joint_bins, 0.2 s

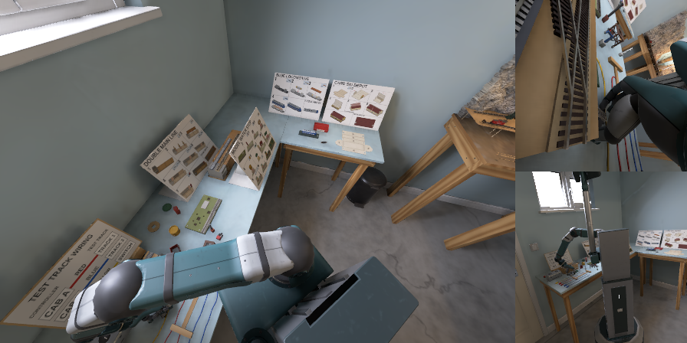R joints -72 72 71 77 153, 195 432 -2, -29 -2 -96, 6 -100 0, 13, tips 17 24 106, 18 59 108, 7 44 74. Torso joints 772. Base. Camera 4 132 858, 53 -34 -78, -54 -84 0

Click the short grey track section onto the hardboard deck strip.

128 128 128 128 128 28 128 130 127 128 129 127 128 128 128 128 128 128 128
